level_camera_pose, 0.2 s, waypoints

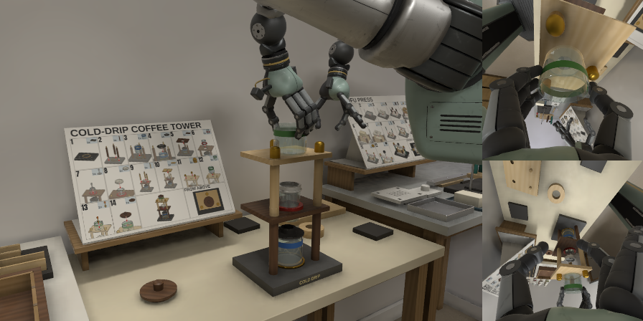R 268 115 1128, -20 94 -29, 82 0 -58, 45, tips 0 -33 145, 23 100 131, 0 30 147, -23 102 129. L 117 94 870, 25 94 23, -67 0 74, 74, tips 0 48 145, 23 -39 147, 0 -44 147, -23 -38 147. Base. Camera 466, 0 20 98, 100 1 0
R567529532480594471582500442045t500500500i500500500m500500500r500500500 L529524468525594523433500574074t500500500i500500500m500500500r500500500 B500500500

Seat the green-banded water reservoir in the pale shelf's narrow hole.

R568536541483595476583501444036t500505500i500503497m500495500 L529523468525594523433500575075i500499500m500499500r500499500
